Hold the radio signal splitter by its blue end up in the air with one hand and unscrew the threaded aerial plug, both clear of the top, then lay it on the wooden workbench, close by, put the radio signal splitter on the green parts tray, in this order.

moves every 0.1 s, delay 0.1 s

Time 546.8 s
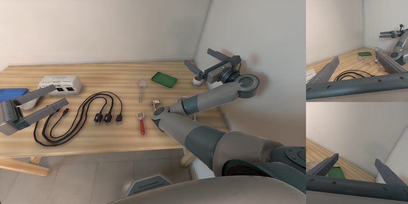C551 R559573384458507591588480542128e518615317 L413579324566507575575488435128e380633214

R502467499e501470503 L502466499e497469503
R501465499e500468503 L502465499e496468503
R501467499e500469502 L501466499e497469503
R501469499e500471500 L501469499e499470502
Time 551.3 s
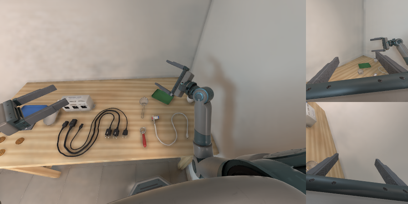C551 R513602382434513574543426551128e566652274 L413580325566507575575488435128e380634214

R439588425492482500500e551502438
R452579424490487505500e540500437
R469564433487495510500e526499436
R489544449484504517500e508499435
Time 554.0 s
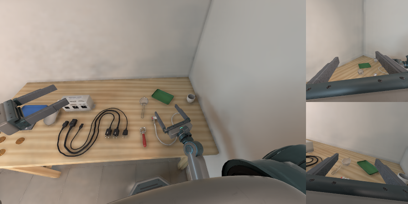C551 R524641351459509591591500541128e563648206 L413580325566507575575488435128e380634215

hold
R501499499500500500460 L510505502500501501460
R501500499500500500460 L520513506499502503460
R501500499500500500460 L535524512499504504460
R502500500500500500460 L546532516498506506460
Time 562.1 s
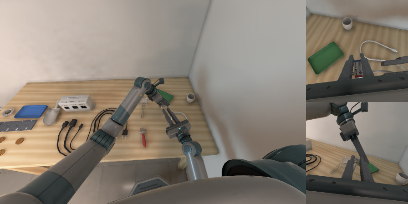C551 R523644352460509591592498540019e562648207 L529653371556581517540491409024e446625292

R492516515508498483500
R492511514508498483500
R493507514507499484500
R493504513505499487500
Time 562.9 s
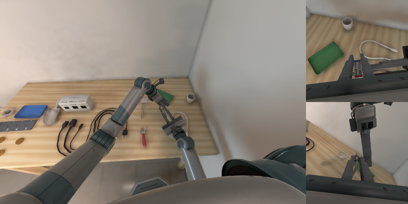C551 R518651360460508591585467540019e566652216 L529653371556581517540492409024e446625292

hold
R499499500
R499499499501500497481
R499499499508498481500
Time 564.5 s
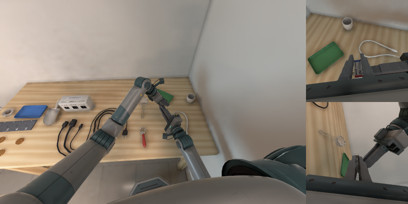C551 R518651362460509591547416528013e573652220 L529653371556581517540491409024e446625292

R499499499470506570500
R499499499470506570500e463500492
R500499499470506570500
R500499499470507570500e454497493
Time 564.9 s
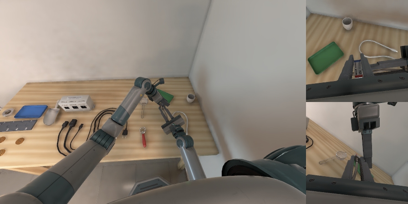C551 R518651362460509591587473541019e565652218 L529653371556581517540491409024e446625292

R500499499471506567500e463497495
R499499498479505549500e477498498
R500499498489503525481e489499500
R500499499504499491500e502501501
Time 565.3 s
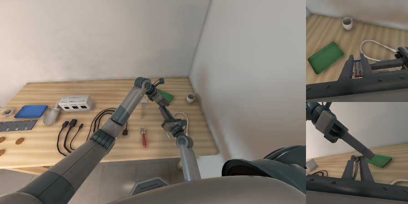C551 R518651362460508591580552530019e553651216 L529653371556581517540491409024e447625292

R500499499516497462500
R499499499525495443500
R499499498529494434500
R500499498530493431500
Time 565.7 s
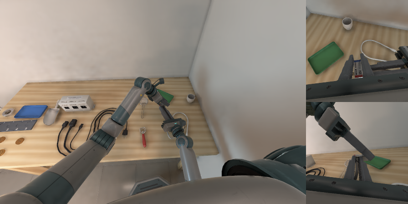C551 R518651362460509591590525536012e557652216 L529653371556581517540491409024e447625292

R500499498530493430500e543502512
R500499498530493429500
R499499499531493429500
R499498499531493429500
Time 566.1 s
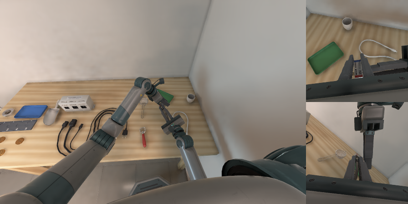C551 R518651362460509591576447538012e569652219 L529653371556581517540491409024e446625292

R499498499529493433500
R499498498521495451500
R500498499511498475510
R499499499497501509507
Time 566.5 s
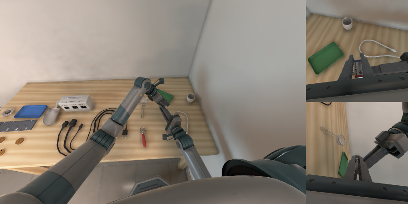C551 R518651362460509591517403517012e578652222 L529653371556581517540491409024e446625292

R499499499484503538500e488501497
R499499498476505557500
R499499499472506566500
R500499499470506569500e472501492
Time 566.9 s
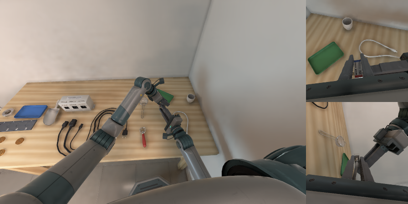C551 R518651362460509591539411525019e576652221 L529653371556581517540491409024e446625292

R500499499470506570500
R500499499470506571500
R499499499470507571500e458499491
R499499498470507570500
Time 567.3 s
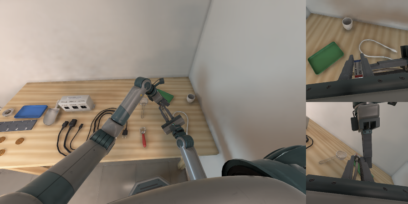C551 R518651362460509591590483541019e563652217 L529653371556581517540491409024e446625292

R499498498472506567500e459497494
R499498498480505549500e472498497
R500498499490502525481
R500499499504499491500e500500502
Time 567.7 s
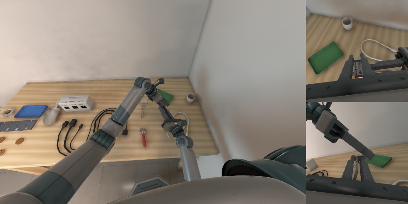C551 R518651362460508591582548532019e554651216 L529653371556581517540491409024e447625292

R500499499516497462500
R500499499524495443500
R499499498528494434500
R500499498530493431500e546503511
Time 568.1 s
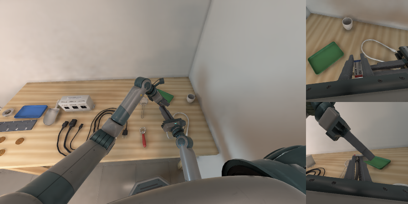C551 R518651362460508591590525537011e557652216 L529653371556581517540491409024e447625292

R500499498531493430500
R499499499531493429500
R499499498530493429500e536500513
R499499498530493430500
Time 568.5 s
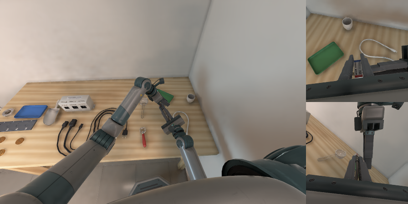C551 R518651362461508591576446538011e569652219 L529653371556581517540491409024e446625292

R499498498529494433500
R499498499521495451500
R499499499512497471500
hold
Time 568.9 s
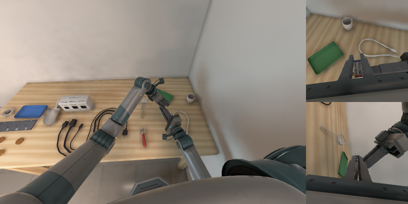C551 R518651362461509592517403517011e578652222 L529653371556581517540491409024e446625292

R499499498502499496500
hold
hold
hold
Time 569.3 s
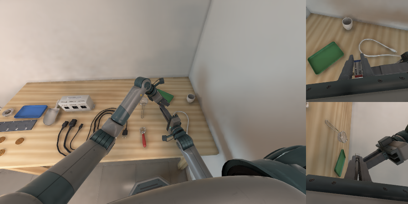C551 R518651362460509591507401512011e579652223 L529653371556581517540491409024e446625292

R499499499491502521510
R499499499482504542508
R499499499475505560500e478501493
R499498499472506567500
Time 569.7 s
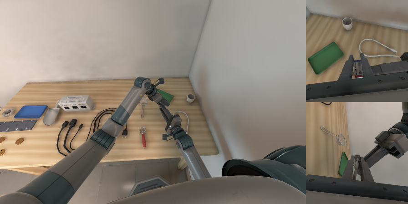C551 R518651361460509591531407522019e577652221 L529653371556581517540491409024e446625292

R500499499470506570500
R500499499470506570500
R499499499470506570500e464500492
R499499499470506570500
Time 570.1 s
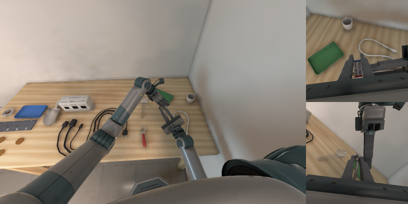C551 R518651362460509591584463540019e569652219 L529653371556581517540491409024e446625292

R499499499470507570500
R499498499472506567500e459497494
R499498498479505549500e473498497
R500498499490503525481e488499500
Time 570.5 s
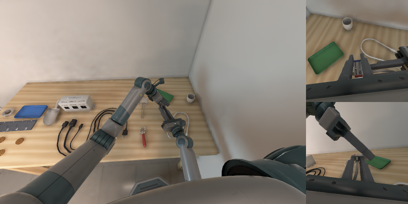C551 R518651362460508591584542533019e555651216 L529653371556581517540491409024e447625292

R500499499504499491500e501501501
R500499499516497463500
R500499499524495443500
R500499499528494434500
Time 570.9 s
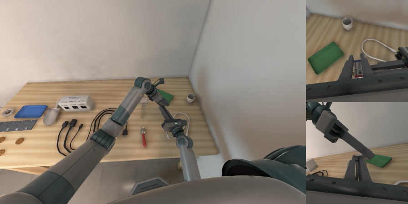C551 R518651362460508591587534535011e554651216 L529653371556581517540491409024e447625292

R500499499530493430500
R500499498531493429500e545501512
R499499498531493429500
R499499498531493430500
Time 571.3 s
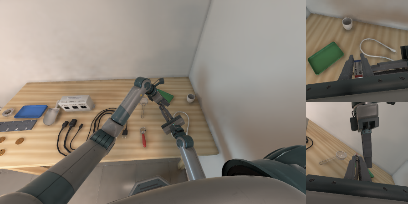C551 R518651362461509591580455539011e566652218 L529653371556581517540491409024e446625292

R499499498530493430500
R499499499529493433500
R499499499521495451500
R499499499511497475510
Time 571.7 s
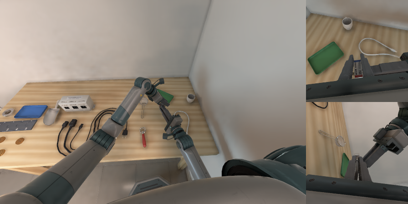C551 R518651361460509591523405519011e576652221 L529653371556581517540491409024e446625292

R499499499496501509508e500501502
R499498499484503537500
R499498499476505557500
R499498499472506566500
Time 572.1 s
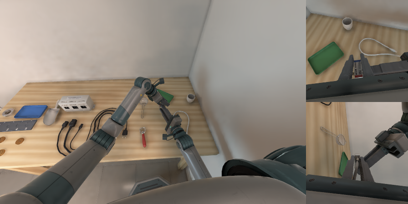C551 R518651361460509591539411525019e576652221 L529653371556581517540491409024e446625292

R499499499470506570500
R499499498470506570500
R499499498470506570500
R500499499470507570500e457499491
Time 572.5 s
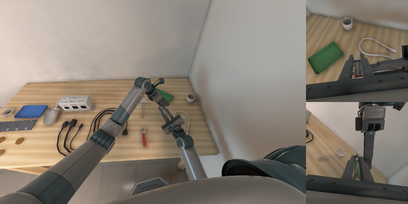C551 R518651361460509591584463540019e569652219 L529653371556581517540491409024e446625292

R500499499470507570500
R499498499472506567500e459497495
R499498499479505550500e472497497
R499498499490502525481e486499499
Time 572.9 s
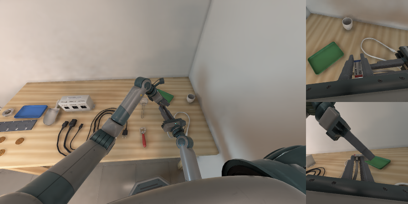C551 R518651361460508591585542533019e556652216 L529653371556581517540491409024e447625292

R500499499504499491500e500500501
R500499499516497462500
R500499499524495443500
R500499498528494434500
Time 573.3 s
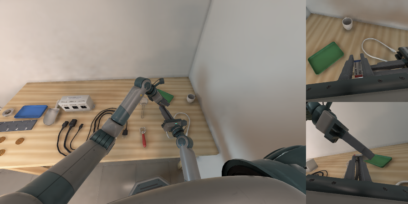C551 R518651362460508591587534535011e554651216 L529653371556581517540491409024e447625292

R500499498530493431500
R500499498531493430500e545502512
R499499498531493430500
R499499498531493429500
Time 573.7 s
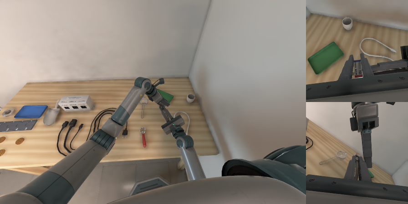C551 R518651361461509591581456539011e566652218 L529653371556581517540491409024e446625292

R499499499530493429500
R499499499529494433500e532499514
R499499499521495451500
R499499498511497475510
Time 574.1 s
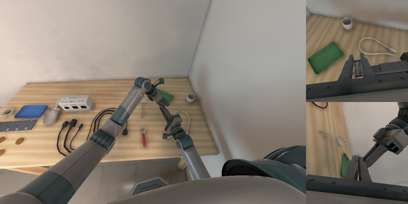C551 R518651362461508592523405519011e576652221 L529653371556581517540491409024e446625292

R499499498496500509508
R499498499484503537500
R499498499476505557500
R499498499472506566500
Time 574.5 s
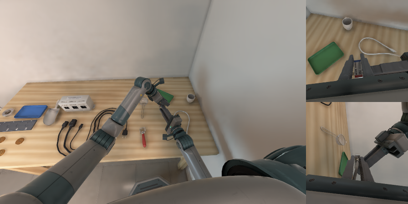C551 R518651361460509591531408522019e578652222 L529653371556581517540491409024e446625292

R499499499470506569500
R499499499470506570500
R499499499470506571500e463500491
R500499499470507571500
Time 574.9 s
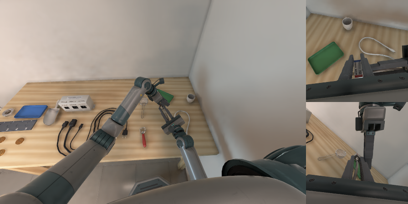C551 R518651361460509591584463540019e569652218 L529653371556581517540491409024e446625292

R500499499470507570500e453497492
R499498498472506567500e459497495
R499498498479505549500e473498498
R500499499489502525481
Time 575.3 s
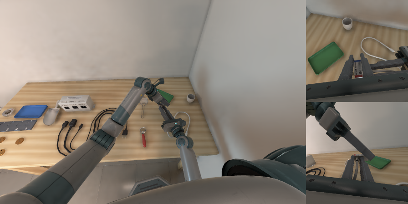C551 R518651361460508591584542533019e556651216 L529653371556581517540491409024e447625292

R500499499504499491500e502500502
R500499499516497462500
R500499499525495443500
R500499499529494434500
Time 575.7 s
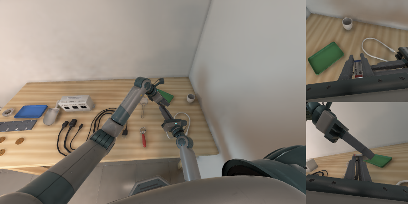C551 R518651361460508591587534535011e555651215 L529653371556581517540491409024e447625292

R500499499530493431500
R500499499530493430500
R499499498531493429500
R499499498531493429500e536500513
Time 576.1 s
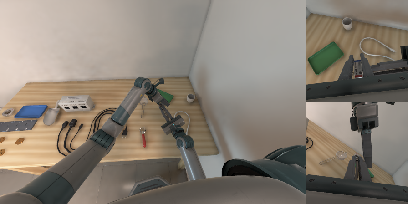C551 R518651361460509591581456539011e566652218 L529653371556581517540491409024e446625292

R499499498531493429500
R499499498529494433500
R499499499521495451500
hold
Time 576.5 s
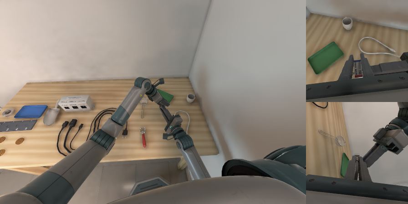C551 R518651361461508592523405519011e576652221 L529653371556581517540492409024e446625291

R499499499505498488500
hold
hold
hold
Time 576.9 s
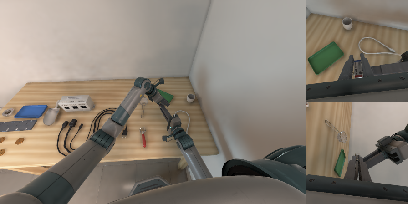C551 R518651361460508591507401512011e579652222 L529653371556581517540491409024e446625291

hold
R499499498491502521510e494501499
R499499498482504542508
R499498499474505560500
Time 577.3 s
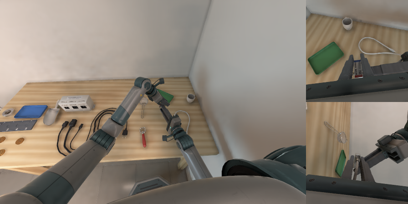C551 R518651361460509591516403516020e579652222 L529653371556581517540491409024e446625292

R499498499471506567500
R499499499470506570500
R499499499470506570500e466500491
R499499499470507570500
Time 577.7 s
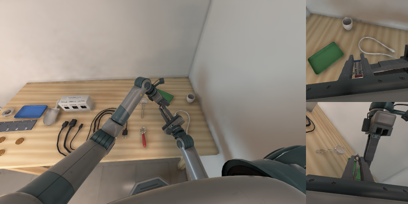C551 R518651361460509591575445538019e571652219 L529653371556581517540491409024e446625292

R499499499470507570500e458499492
R499499499470507570500
R500498499472506567500e461497495
R500498499480505549500e473498497
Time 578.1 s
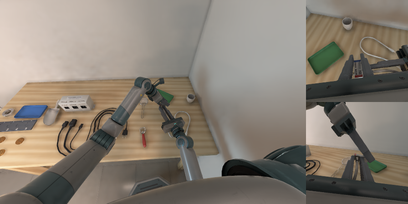C551 R518651361460509591590524537019e559652216 L529653371556581517540491409024e446625292

R500498499490503525481
R500499499504499491500e502501501
R500499499516497462500
R500499499524495443500
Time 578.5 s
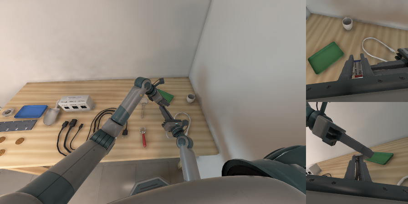C551 R518651361460508591582548531011e553651215 L529653371556581517540491409024e447625292

R500499499529494434500
R500499499530493431500
R499499499530493430500
R499499498530493429500
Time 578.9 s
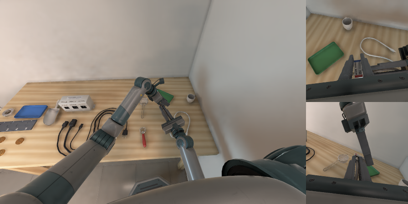C551 R518651361460509591588475540011e563652217 L529653371556581517540491409024e446625292

R499499498531493429500e536500513
R499499498531493429500
R499499499529493433500
R499499499521495451500
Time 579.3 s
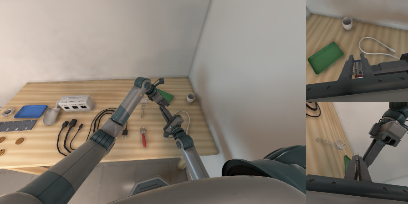C551 R518651361461508592540412525011e574652220 L529653371556581517540491409024e446625292

R499499499511497475510
R499499499496501509508e500500502
R499499499484503537500
R499499499475505557500
